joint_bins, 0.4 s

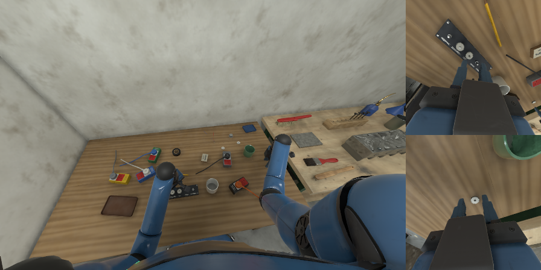R joints 34 22 80 0 -102 -109, 482 -489 55, 0 0 -100, 97 -26 0, 40. L joints -22 -3 122 0 -112 60, 398 84 112, 13 -6 -99, 60 -79 12, 30. Torso joints 758. Base. Camera 108 -12 831, 65 -10 -75, -15 -99 0

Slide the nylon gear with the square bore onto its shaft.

129 128 123 128 132 127 109 128 128 128 128 128 128 80 128 128 128 128
